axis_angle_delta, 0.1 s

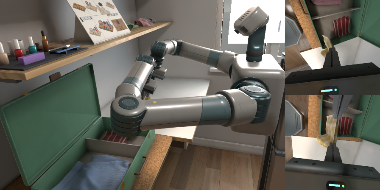R 558 -55 283, 30 0 -95, 95 0 30, 2. L 559 61 282, 29 -37 -88, 95 1 31, 2. Base. Camera 173 1007 738, 34 -86 -38, -94 -34 -7

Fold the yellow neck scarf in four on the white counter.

right position: 0.0 -0.1 0.0; gripper: 0.2
left position: 0.0 -0.1 0.0; rotation: 0.92 -0.29 0.26 0.1; gripper: 0.0
